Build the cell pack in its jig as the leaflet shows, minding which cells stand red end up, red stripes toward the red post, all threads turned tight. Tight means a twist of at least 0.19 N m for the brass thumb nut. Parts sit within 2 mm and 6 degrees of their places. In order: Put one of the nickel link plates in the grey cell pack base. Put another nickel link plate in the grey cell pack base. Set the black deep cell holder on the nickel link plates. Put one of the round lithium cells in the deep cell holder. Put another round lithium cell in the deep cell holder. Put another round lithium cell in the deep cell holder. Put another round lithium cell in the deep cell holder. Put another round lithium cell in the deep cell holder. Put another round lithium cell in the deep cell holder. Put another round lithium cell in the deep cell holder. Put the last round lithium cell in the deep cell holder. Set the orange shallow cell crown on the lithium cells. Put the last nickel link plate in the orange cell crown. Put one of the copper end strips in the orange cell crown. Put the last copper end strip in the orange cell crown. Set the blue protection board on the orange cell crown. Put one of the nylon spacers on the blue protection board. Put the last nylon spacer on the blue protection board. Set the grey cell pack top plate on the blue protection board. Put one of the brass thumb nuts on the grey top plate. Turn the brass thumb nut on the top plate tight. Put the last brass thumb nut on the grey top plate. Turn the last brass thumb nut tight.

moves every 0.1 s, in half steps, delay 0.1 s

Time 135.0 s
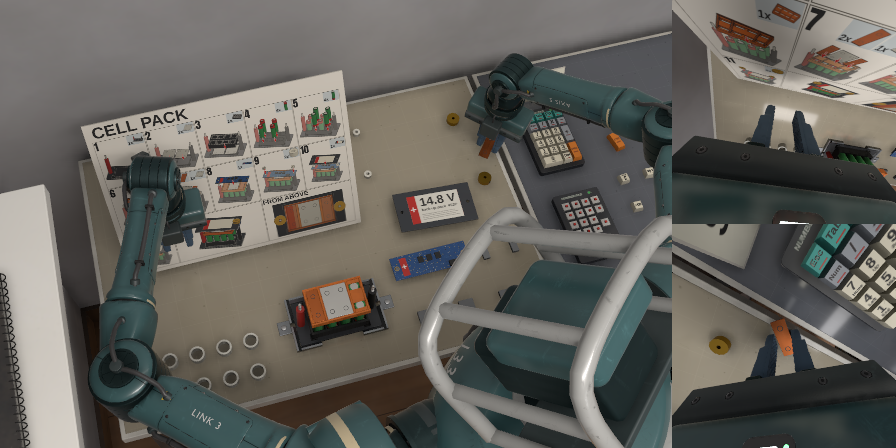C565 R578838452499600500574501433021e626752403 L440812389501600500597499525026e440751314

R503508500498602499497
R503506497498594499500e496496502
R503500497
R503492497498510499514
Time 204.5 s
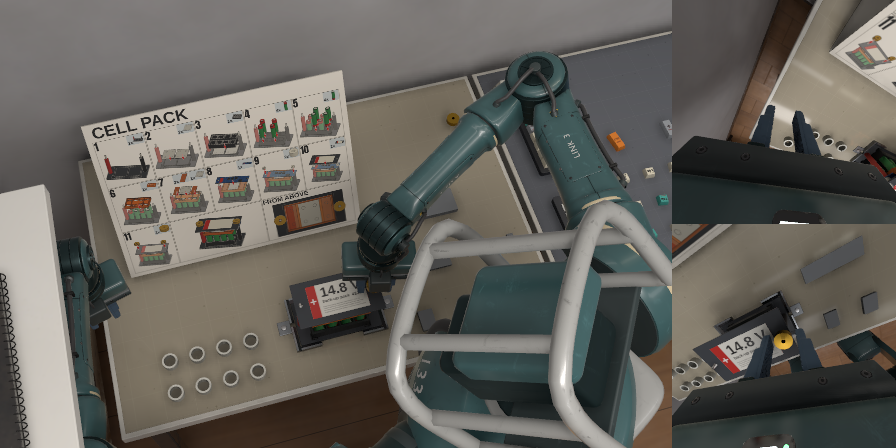C565 R520815370499600499597501524033e576743418 L413812357501600500587499550026e433750284

R500500500500390500500
R500500500500390500500e494480501
R500500500502390501500
R500498500502390501500
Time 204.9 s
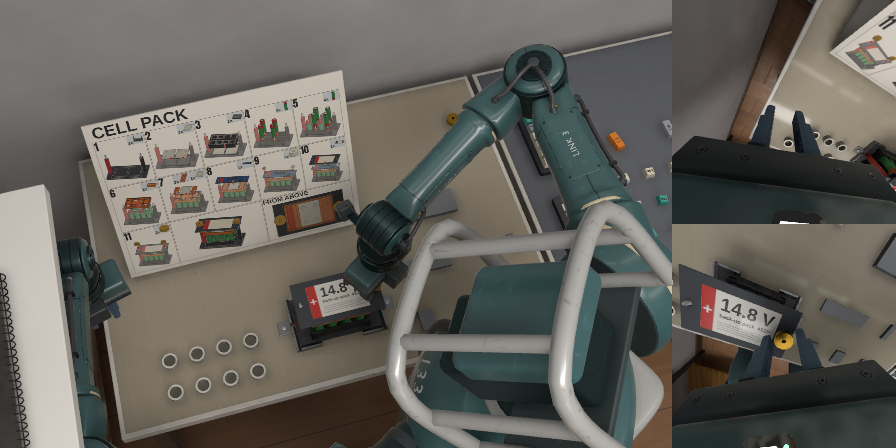C565 R520815370499600499549501587033e575739418 L413812357501600500587499550026e433750284

R500500500502388501500
R500500500500390500500
R500500500500390500500e494482498
R500500500500390500500
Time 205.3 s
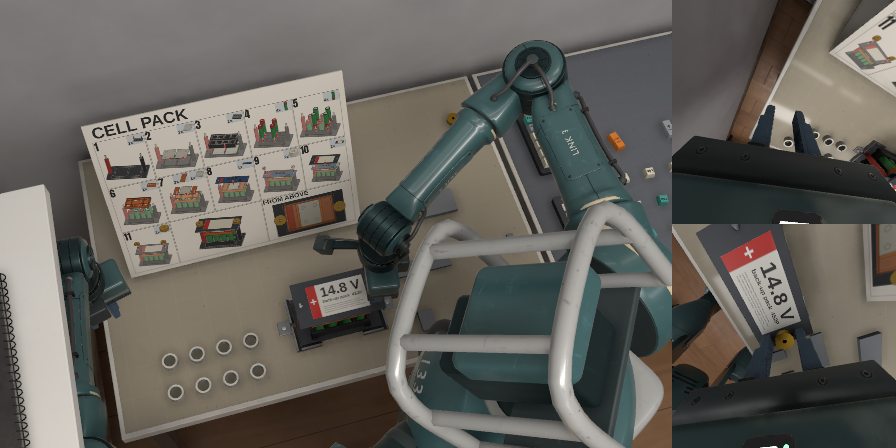C565 R520815370499600499469500595033e574737418 L413812357501600501587499550026e433750284

R500500500502390501500
R500500500502390501500
R499500502500388500500
R500500500500388500500e493482497
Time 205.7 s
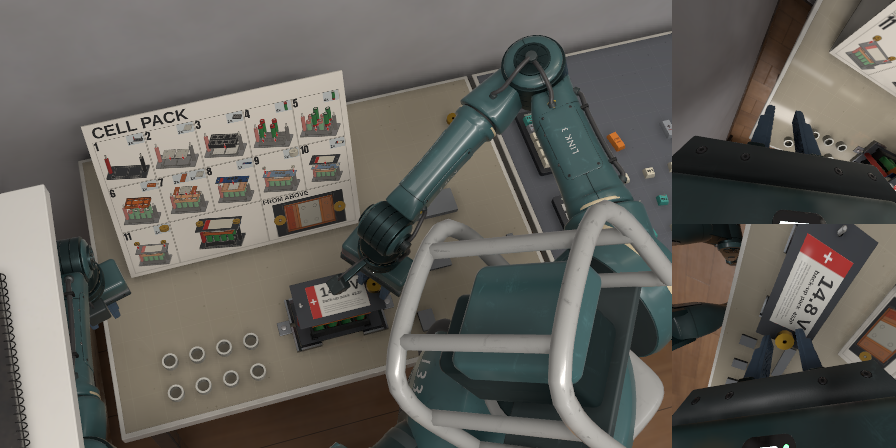C565 R520815370499600499409499542033e573734417 L413812357501600500587499550026e433750284

R500500500502390501500
R500500500502388501500
R500500500500390500500
R500500500500390500500
